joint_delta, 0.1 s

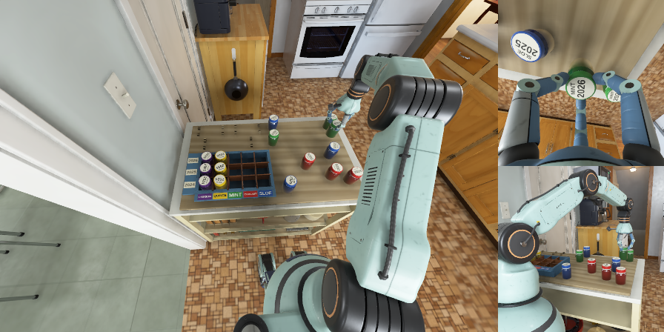R joints 22 48 56 3 68 -8, 593 -248 129, 0 0 -100, 96 -27 0, 41, tips 0 -29 146, 24 15 146, -25 14 146. Torso joints 278. Base. Head -4 58. Camera 42 205 684, 53 -4 -85, -7 -100 0

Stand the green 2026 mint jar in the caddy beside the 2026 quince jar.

R484450524497526518485t500522491i474484485m526485486 B500500500 E500499
